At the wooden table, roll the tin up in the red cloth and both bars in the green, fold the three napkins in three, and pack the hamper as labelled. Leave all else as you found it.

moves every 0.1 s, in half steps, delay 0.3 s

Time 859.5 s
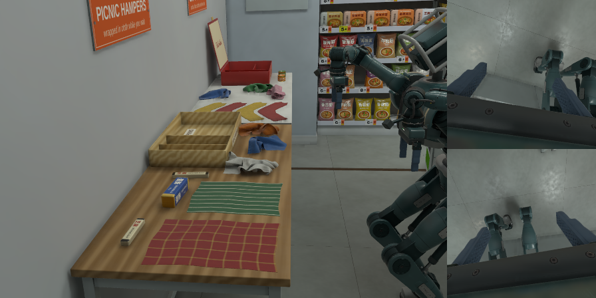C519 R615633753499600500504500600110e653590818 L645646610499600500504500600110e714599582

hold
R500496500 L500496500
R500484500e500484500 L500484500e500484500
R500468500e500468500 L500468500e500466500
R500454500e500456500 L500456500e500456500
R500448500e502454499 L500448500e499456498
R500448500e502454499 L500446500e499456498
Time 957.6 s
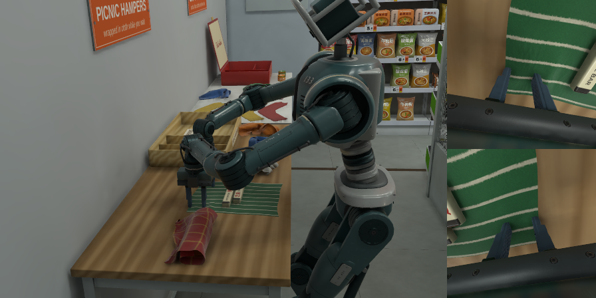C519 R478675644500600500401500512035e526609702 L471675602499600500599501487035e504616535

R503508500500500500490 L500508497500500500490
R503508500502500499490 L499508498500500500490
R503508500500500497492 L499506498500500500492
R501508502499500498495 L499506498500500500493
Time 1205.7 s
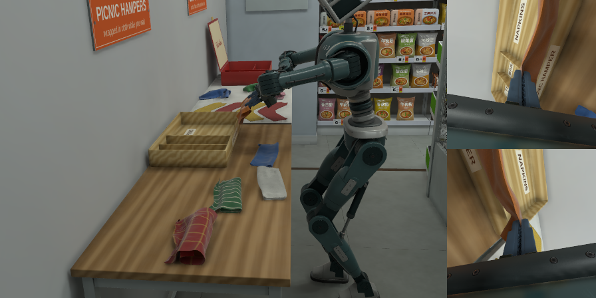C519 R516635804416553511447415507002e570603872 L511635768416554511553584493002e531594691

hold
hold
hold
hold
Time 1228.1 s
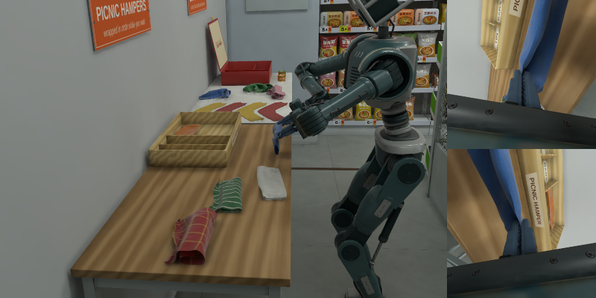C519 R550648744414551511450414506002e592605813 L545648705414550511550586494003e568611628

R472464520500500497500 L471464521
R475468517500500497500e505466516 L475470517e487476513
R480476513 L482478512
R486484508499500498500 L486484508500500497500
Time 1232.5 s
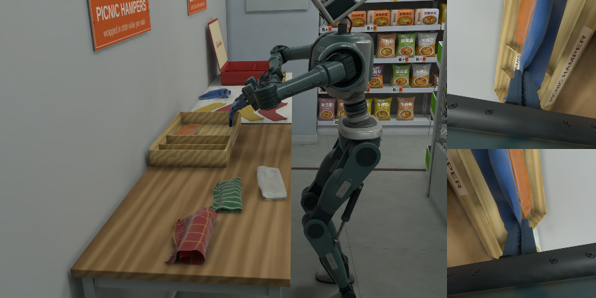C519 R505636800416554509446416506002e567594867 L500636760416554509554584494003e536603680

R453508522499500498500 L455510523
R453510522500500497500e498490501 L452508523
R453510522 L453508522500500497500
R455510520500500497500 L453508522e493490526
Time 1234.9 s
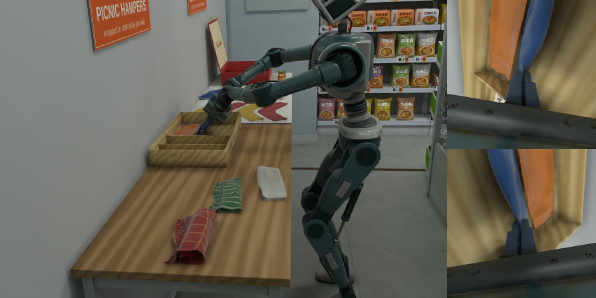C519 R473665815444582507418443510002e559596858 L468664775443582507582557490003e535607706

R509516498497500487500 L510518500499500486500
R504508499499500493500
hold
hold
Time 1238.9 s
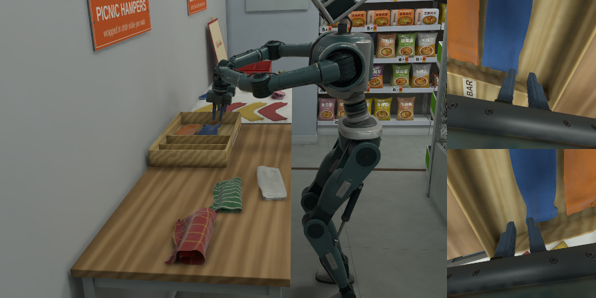C519 R489649813486599501402486513019e557585857 L484649773486599502598514488020e533597709

hold
hold
hold
B500501500
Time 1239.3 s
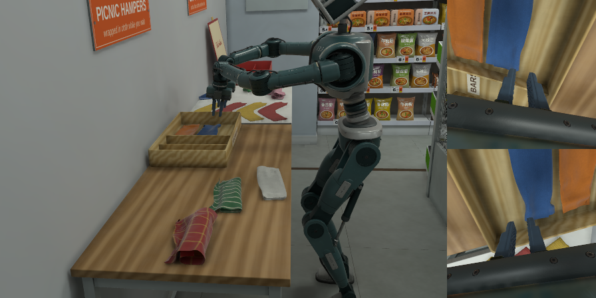C519 R489646813486599502402486513019e557583857 L484645773486599502598514488020e533596709

B499503500
B498506500
B497509500
B497512500
B496515499
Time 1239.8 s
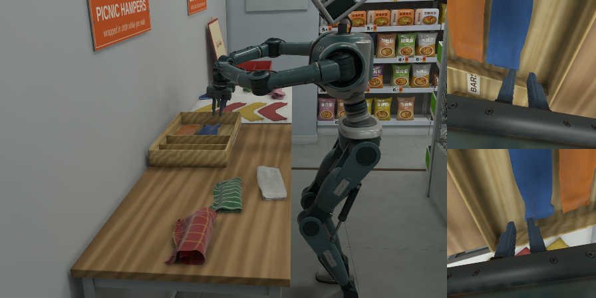C519 R489646812486599502402486513019e558583856 L484645772486599502598514488020e533596708

B495517499
L500500500 B494520499
B493523500
B492526499
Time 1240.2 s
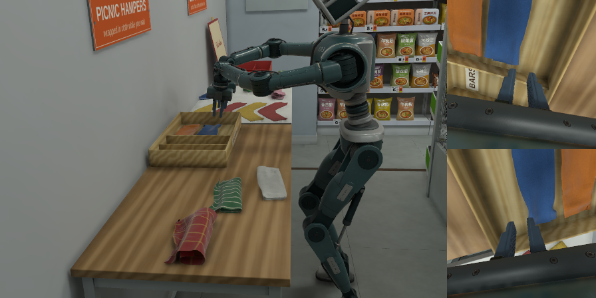C519 R490646807486599502402486513019e559583850 L485645767486599502598514487020e534596702

B492528499
B492530499
B491532499
B490534499
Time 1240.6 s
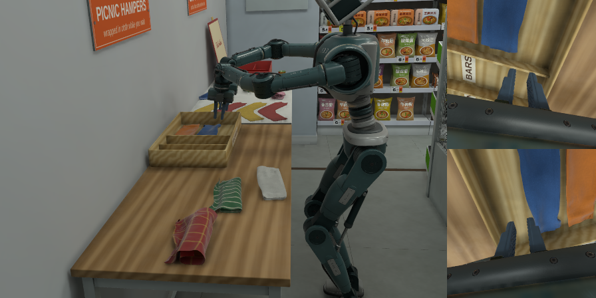C519 R492646797486599502402486513019e561583839 L487645757486599502598514487020e535596691

B490536499
B489537499
B489538499
B488539499
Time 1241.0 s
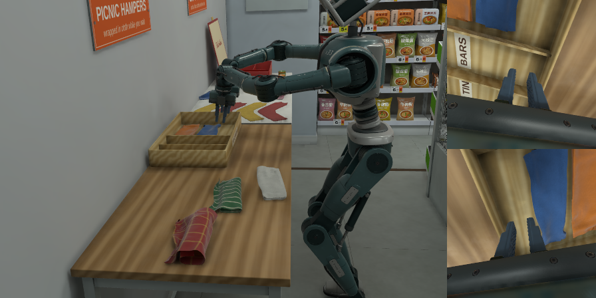C519 R495646783486599502402486513019e563583825 L489645743486599502598514487020e538596677

B489540499
B488541499
B488541499
B488541499
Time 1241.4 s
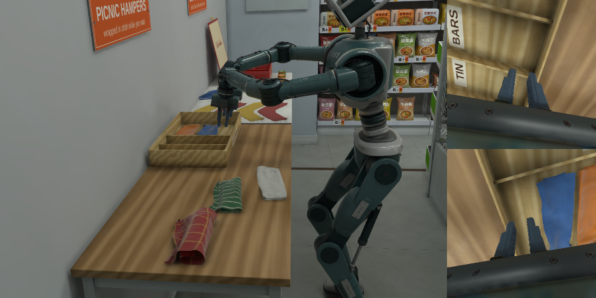C519 R498646767486599502402486513019e566583808 L492645727486599502598514487020e540596661

B489541499
B488541499
B488541499
B488540499
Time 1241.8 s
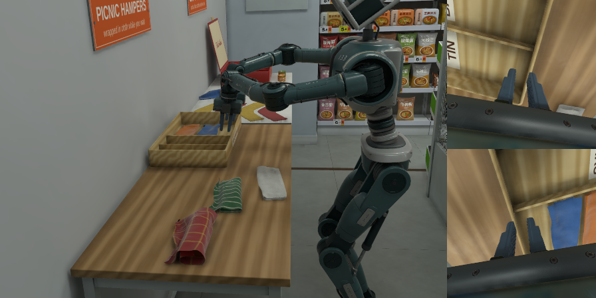C519 R500646750486599502402486514019e569583791 L495645710486599502598514486020e543596643

B489539498
B490537499
B490536499
B490534499
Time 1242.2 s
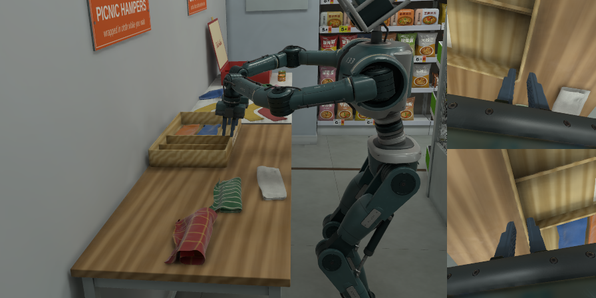C519 R503646733486599502402486514019e572583774 L498645693486599502598514486020e545596626

B490532499
B491530499
B492528499
B493526499
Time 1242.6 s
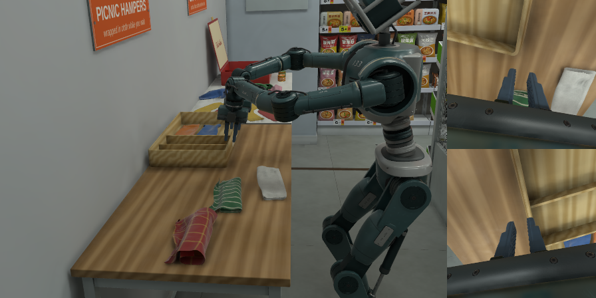C519 R506646718486599502402486514019e575583759 L500645678486599502598514486020e547596612

B494523500
B494521500
B495518499
B495515499
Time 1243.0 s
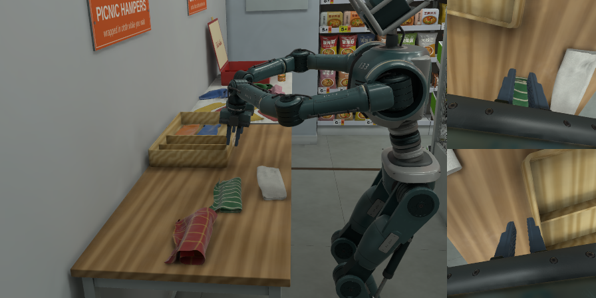C519 R508646706486599502402486515019e577583748 L502645666486599502598514486020e549596600

B496512500
B497510500
B499507500
hold
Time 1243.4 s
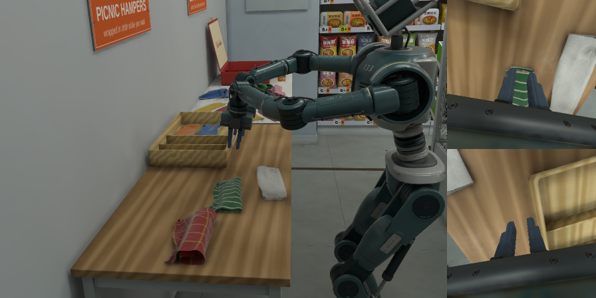C519 R509646699486599502402486515019e578583741 L503645659486599502598514485020e550596594

hold
hold
hold
hold
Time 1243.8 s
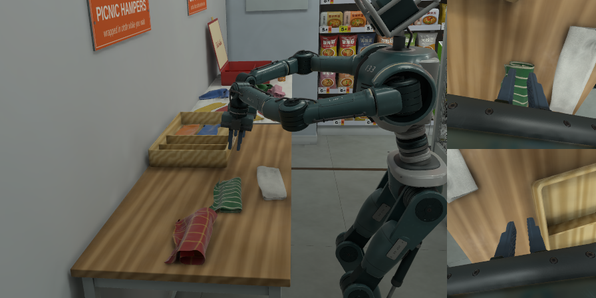C519 R509646696486599502402486515019e578583739 L503645657486599502598514485020e550596592

R510506487500498500500 L511508489500498500500
R519514472500496497500 L526516475500496497500
R529524456501494494500 L538524457501494494500
R536528446501494494500 L544528450501494494500
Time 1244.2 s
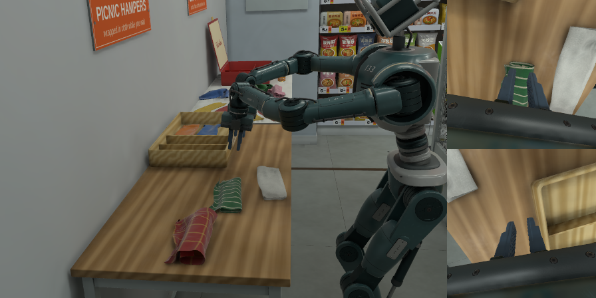C519 R509646697486599502402486515019e578583739 L503645657486599502598514486020e550597591

R541532442501494494500 L551532445499494493500
R541530442499492496500 L553532445499492493500
R538530442498492494500 L552532446499492493500
R541532442499492493500 L551532445499492493500
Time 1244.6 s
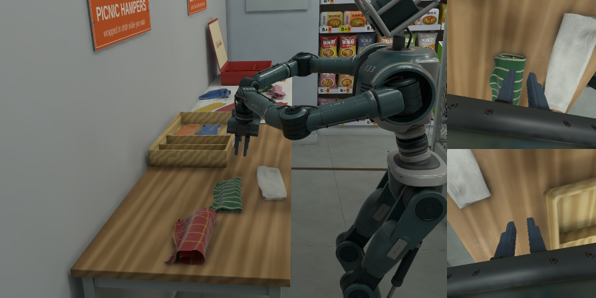C519 R515651687489599502401489511019e576586737 L511651648489599502599512490020e550602578

R541532442501492494500e485512471 L551532445499492493500
R539532443501492494500e487508474 L550534447499492493500
R539538449498492494500 L550540453499494493500
R538548457499492493500 L546548458499494493500
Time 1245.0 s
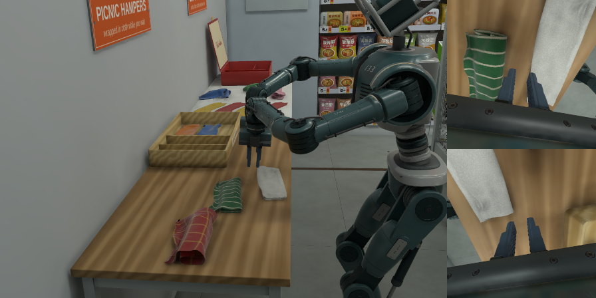C519 R524658675493600501400493505019e574589732 L522657636493600501600507495020e554608565

R529552472499494493500 L537550473498494494500
R520552484499494496500 L527552486499494496500e513516487
R513542497499496496500 L516542495499496496500
R510530500 L510530497500496497500
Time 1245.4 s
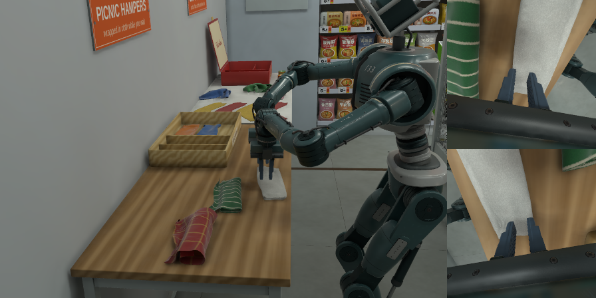C519 R532666665498600501400498499019e572594727 L532666627497600501600503500020e559613556

R504514499 L506516501
hold
hold
hold
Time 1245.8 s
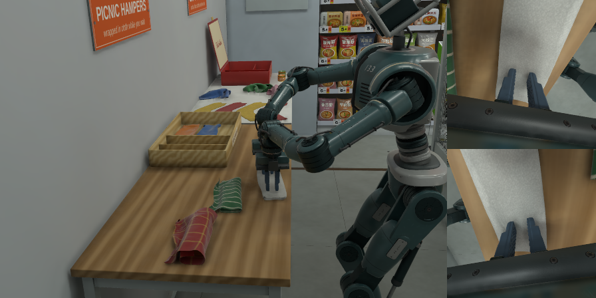C519 R534674664500600500400500497020e572598726 L535674626500600500600500503020e560615555

hold
hold
L500500503
hold
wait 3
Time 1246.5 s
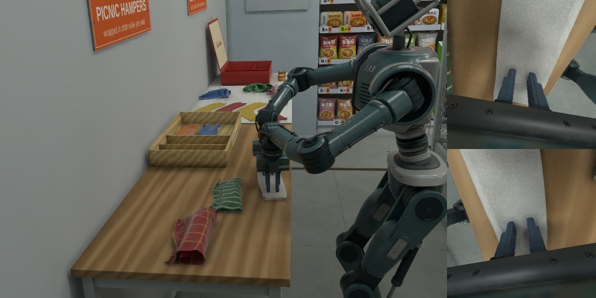C519 R534674664500600500400500497019e572598726 L535674626500600500600500503020e560615555

R500502500 L500502500
R500504500 L500504500
R500506500 L500506500
hold
R500504500 L502504499
R503504500 L502504499499502498500
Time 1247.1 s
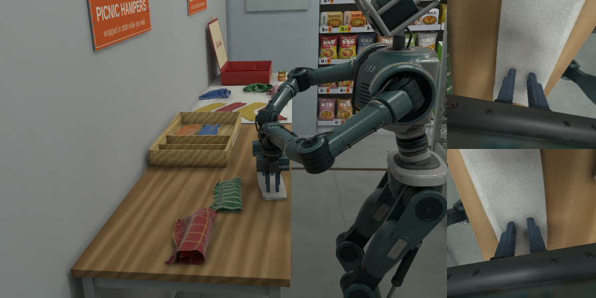C519 R534675664500600500400500497019e572598726 L535675626500600500600500504020e560615555

R509502498500502500500 L506502498
R517502499500504500500 L513502497500504500500
R526502497500506500500 L518504496500506500500
R530502496499508498500 L520504497500508500500
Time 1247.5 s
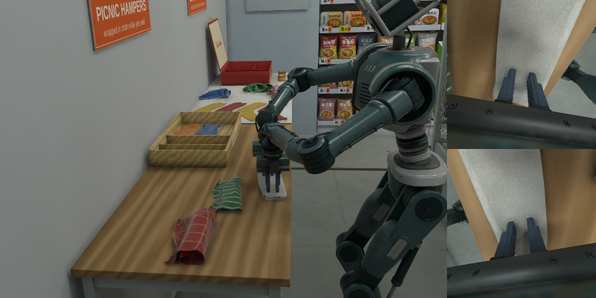C519 R535675664500600500400500497020e572598726 L535675626500600500600500503020e560615555

R530504496499508498500 L520504497499508498500
R529504498502508499500 L520502497499508498500
R532502498502506499500 L520504497499508498500
R532504498500506497500 L520504497502508499500
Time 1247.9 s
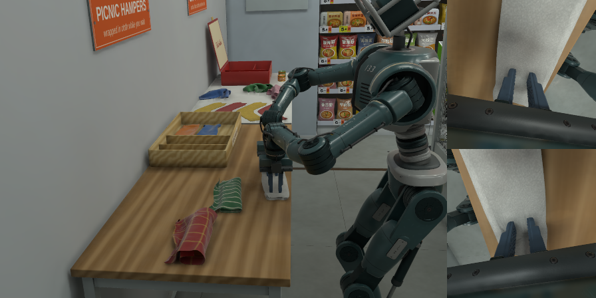C519 R540675663500600500400500502020e573599728 L539675626499600500600501499020e561616554

R530504496499508498500 L520502497502508499500
R529502498500508500500 L520504497500508500500
R527504499500506500500 L519504498499508498500
R522504498500506497500 L516502498
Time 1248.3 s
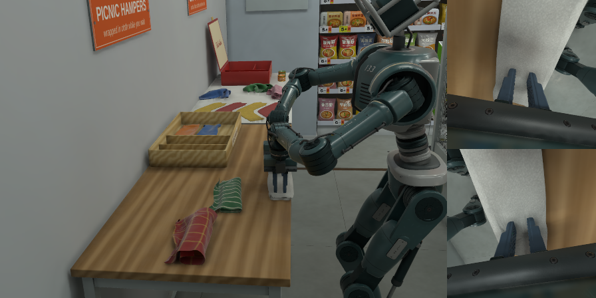C519 R545675662500600500400500507020e574599730 L543675625500600500600500493020e562616552

R516504498 L512504499499504498500
R510504497 L507504499
R506504501500500500500
R503504500
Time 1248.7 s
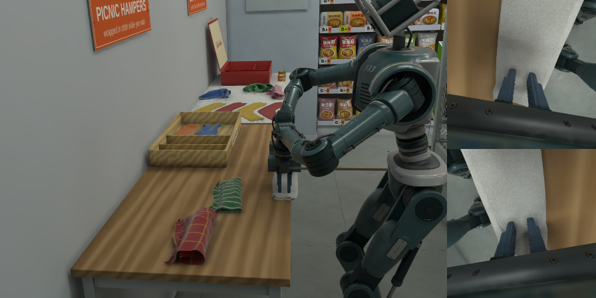C519 R550675662500600500401500512020e575600731 L546675625500600500599500489020e562616552

L502504499502500499500
hold
hold
hold
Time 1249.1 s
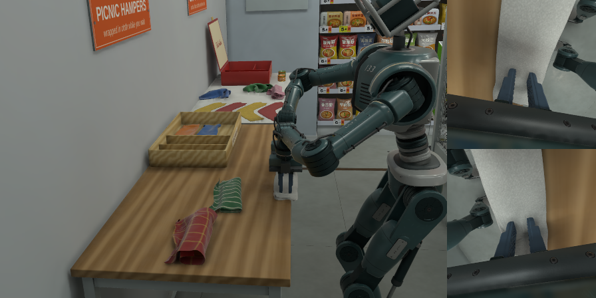C519 R551675662499600500401499512020e575600731 L546675625500600500599500488020e562616551

R503504500 L504504499
R504504499 L507504499
R507504499 L509504498
L509504498
hold
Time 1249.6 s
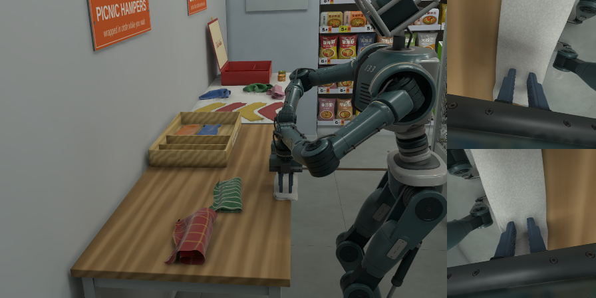C519 R551675662499600500401499512020e575600731 L547675624500600500599500488020e562616551

hold
hold
R503490500500500500500 L503490498500500503500
R506474501500500503500 L504476499501500504500
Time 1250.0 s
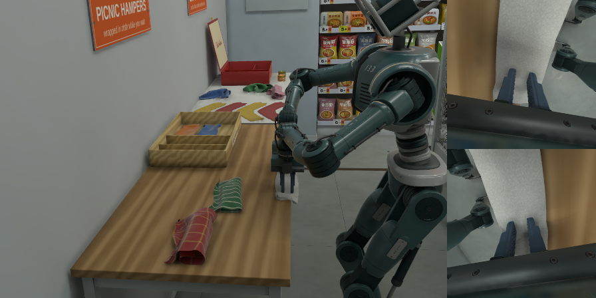C519 R552675662499600500401499512020e575600731 L548675624500600500599500488020e563616551

R504462499501500507500 L503464500501500507500
R504466499 L504464499499500506500
R502478499500500503500 L502478499
R500492500
hold
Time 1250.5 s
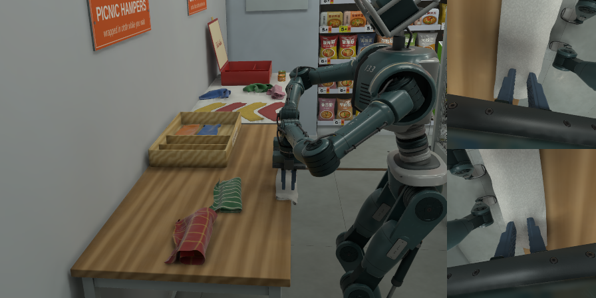C519 R553670662496600500401496512019e575597732 L549670624496600500599504488020e562614550

hold
hold
hold
hold
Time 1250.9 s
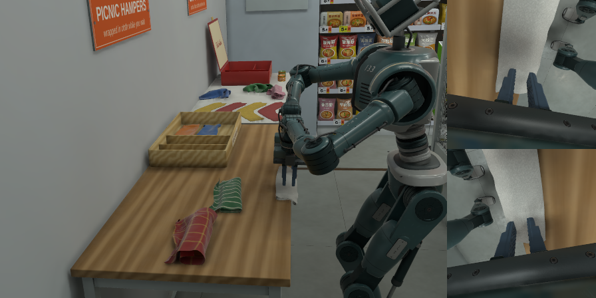C519 R553668662496600500401496512019e575596733 L549668624495600500599505488020e562614550

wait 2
R504500499502500506524 L504498499501500507524
R509498498504500515500 L508496497502500516500
R513496497503500523500 L512496496505500522500
R514494499503500526500 L513494494504500525500
R517494502504500528500 L516494495504500528500
R516494500504500530500 L516492495504500530500
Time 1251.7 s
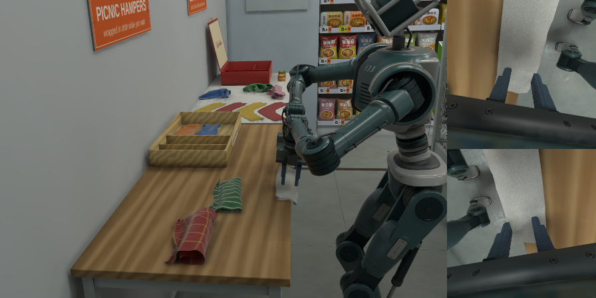C519 R555668661486599502402486512043e575596733 L550667623486599502598514488043e563614548

R517496499504500530500e494500489 L516494495504500530500
R517496499504500530500 L516496495504500530500
R516500498505500529500 L515502496504500528500
R517506499504500528500 L516504498505500529500
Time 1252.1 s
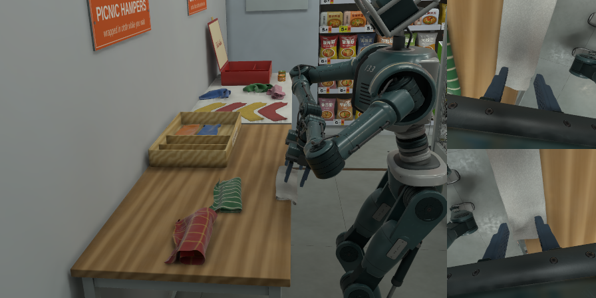C519 R558666661465594504407465511043e575596732 L553666622465594504593535488044e565616546

R516508498504500528500 L516506498504500530500
R516510500504502530500 L517508499504500530500
R516510498504500530500 L514510499505500529500
R514512499505500529500 L513510497505500529500e510522510
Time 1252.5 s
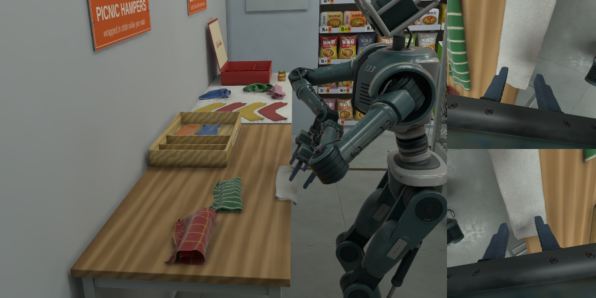C519 R562667661447584507416446510043e574600728 L557667622446584507583554490044e568620545

R509516498505500529500 L509514498504500530500
R503520500505500529500 L501520502504500530500
R491526502504500528500e500526467 L491526502504500528500
R480530503503500526500 L481528502503500526500
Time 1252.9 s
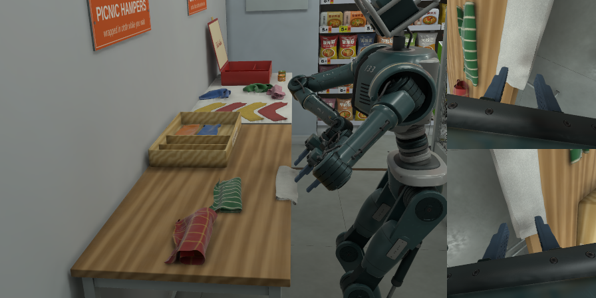C519 R564669660430570509430429509043e573608721 L560669621429570509569571491044e570625547

R472524504503500523500 L472524504503500523500
R471516505503500520500e508520494 L471516505503500520500
R474508503502500516500e511520504 L474506503502500516500
R481504502501500512500e511518507 L481502502501500512500
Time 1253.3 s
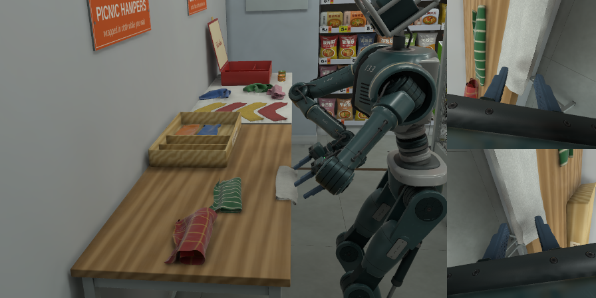C519 R561675661417555510445417507043e573613715 L556674622417555510555583493044e572629549

L491502502
hold
L500500500
hold
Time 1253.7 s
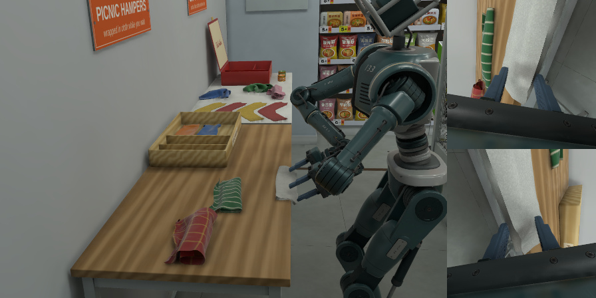C519 R557676661413548511453412506043e575616716 L552675622413547511547588494044e572629550

R498500501500500500460 L500500500500500500460
R498500501500500500460e505506506 L500500500500500500460
R500500500500500500460e507510509 L499498498500500500460
R500498500498500501500e510512510 L497496500501500502500
R500496500500500503500e510512510 L498496501
R500496500501500502463e510512510 L500498500
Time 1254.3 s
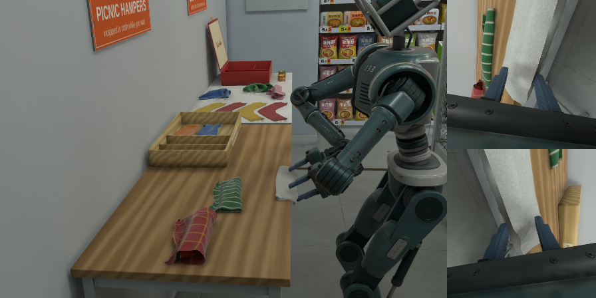C519 R557675661413548511453412506043e576617717 L552675622413547511547588494044e572629550

R500496500e510510510 L500496500498500501464
R497496500e510510510
R499496498498500501500e510510510 L500496500
R500498500e510512510 L500498500501500502500
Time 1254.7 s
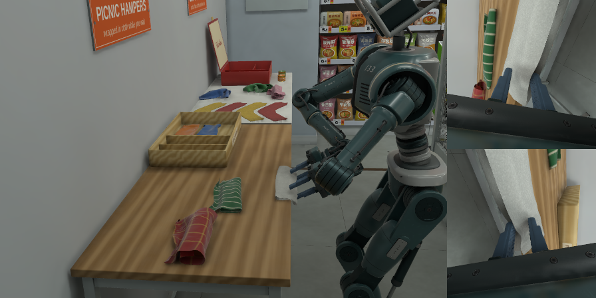C519 R557675661412547511453412506014e578619719 L552675622412547511546588494023e572629550

Re509510508
R500500500501500502500
hold
R500500500
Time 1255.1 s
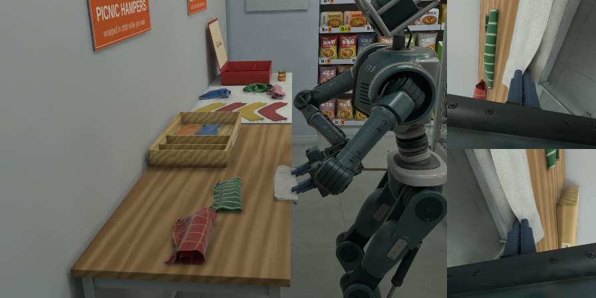C519 R557674661412547511454412506001e580621721 L552674622412546511545589494002e572629550

hold
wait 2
R500498500499500498512e506504508 L500498500499500498512
R502498499e510508513
R503498500e511510511 L502496499
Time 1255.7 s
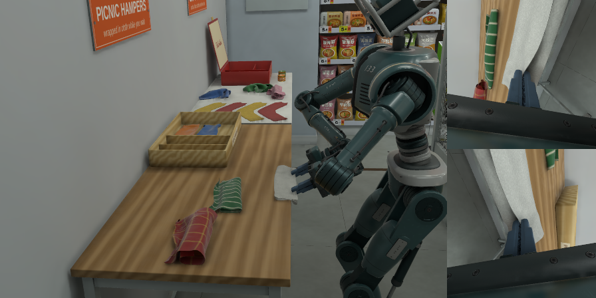C519 R557674661412546511454411506001e580622721 L552674622412546511545589494002e572629550

R503498500500500497500e510510510 L504498499500500497500
Re508506507
hold
hold
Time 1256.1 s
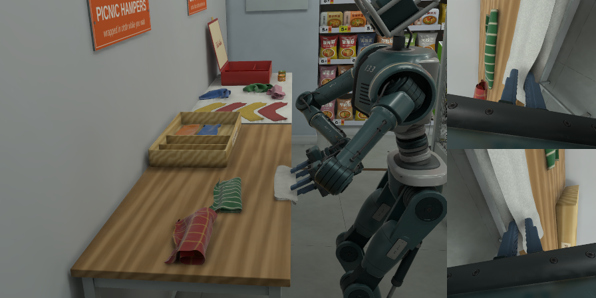C519 R557674662412547511454412506013e582623723 L552674622412547511546589494014e572629549

R500500500 L500500500
hold
hold
R506498498499500498500 L506498498500500497500
